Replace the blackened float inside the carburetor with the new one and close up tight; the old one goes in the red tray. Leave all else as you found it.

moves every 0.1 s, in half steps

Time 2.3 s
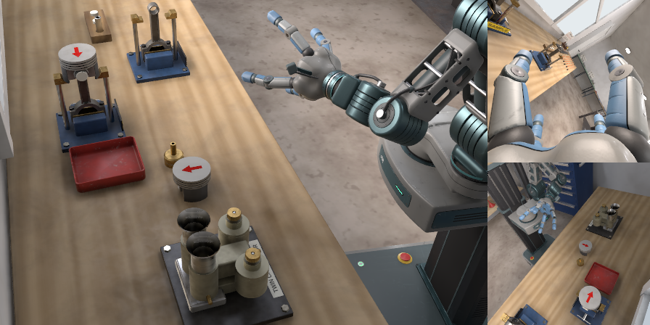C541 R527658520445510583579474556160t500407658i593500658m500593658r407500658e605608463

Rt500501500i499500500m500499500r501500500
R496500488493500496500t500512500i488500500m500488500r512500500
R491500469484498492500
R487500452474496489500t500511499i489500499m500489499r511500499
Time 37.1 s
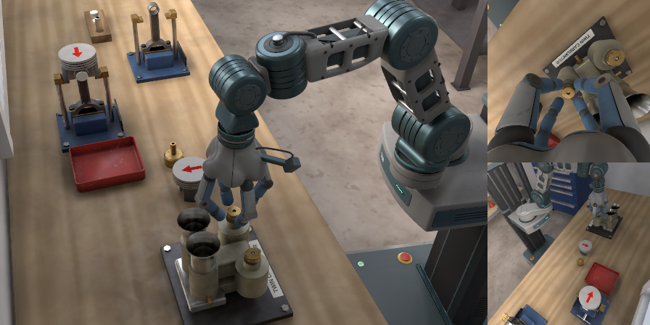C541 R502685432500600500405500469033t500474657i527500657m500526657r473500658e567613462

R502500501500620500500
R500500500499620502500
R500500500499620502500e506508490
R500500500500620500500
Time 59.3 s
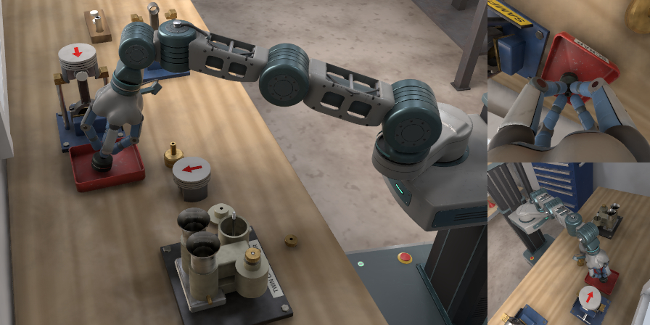C541 R432701495465594498505500400021t500480657i519500658m500520657r480500658e526652491

R507436500500500496500i510500499r490500499
R535434508500502488500i503500500r497500500
R569454514499500478500
R593482517501500472500
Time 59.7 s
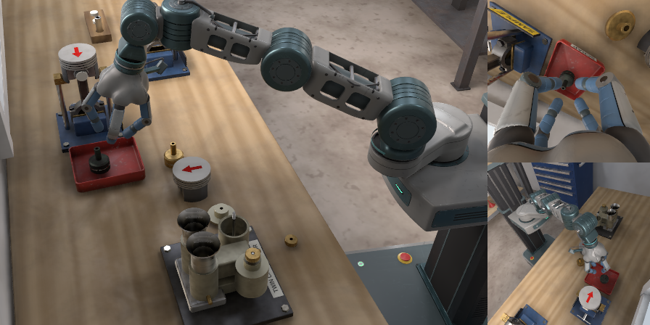C541 R440689497473596499505500400040t500470657i529500657m500529657r471500657e527643493

R599504519501500468500
R595518517501500468500
R587518516501500472500
R572516514501500479500
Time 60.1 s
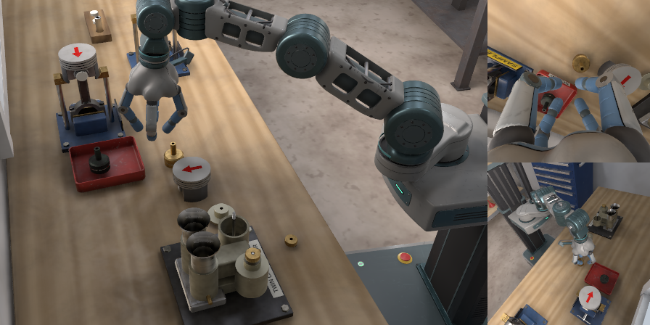C541 R460691501493600500505500400040t500470657i529500657m500529657r471500658e534637493

R553514509501500487500
R529508506501500491500
R511504502
R502502501
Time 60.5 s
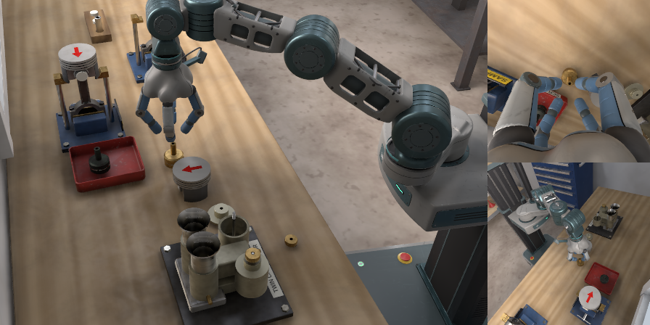C541 R467693502500600500505500400040t500470657i529500657m500529657r471500658e537637492

hold
R500504500
R500526500
R504548498
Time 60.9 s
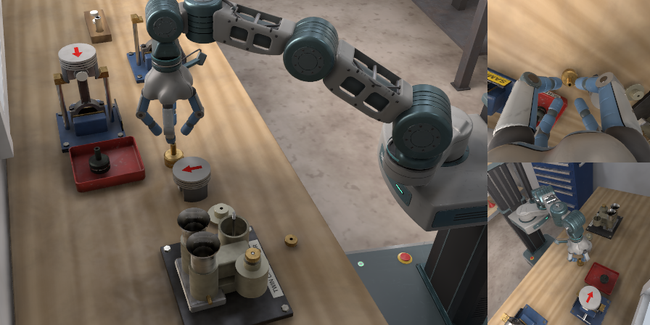C541 R467695502500600500505500400040t500470657i529500657m500529657r471500658e537639492

R502550497
R501536498
R499518502
R500506500
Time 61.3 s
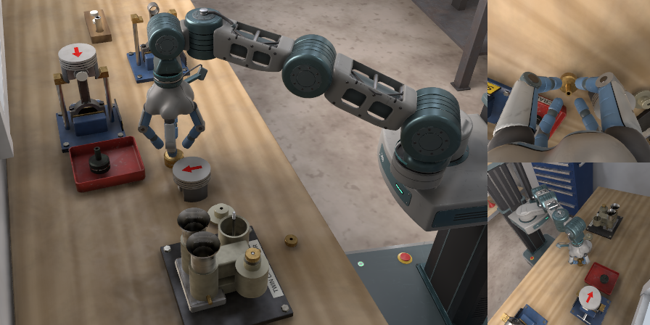C541 R468703501500600500505500400040t500470657i529500657m500529657r471500658e537647492

hold
hold
Rt500504500i495500500m500496500r505500500
hold
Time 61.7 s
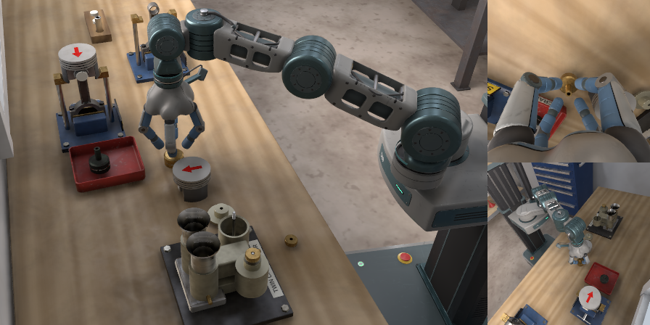C541 R468703501500600500505500400036t500472657i527500657m500528657r473500658e537647492

Ri495500500m500496500r506500500
Rt500504500i495500500m500496500r506500500
Ri495500500m500496500r506500500
Rt500504500i495500500m500496500r506500499
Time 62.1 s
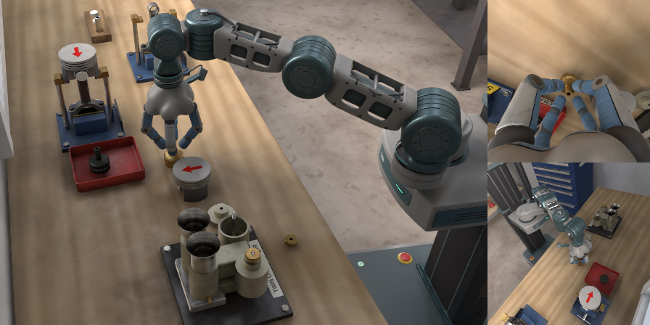C541 R468703501500600500505500400027t500477657i521500657m500523657r480500658e537647492

Rt500504500i495500500m500496500r506500499
Rt500504500i495500500m500496500r505500500
Rt500504500i495500500m500496500r504500500
Rt500504500i495500500m500496500r504500500
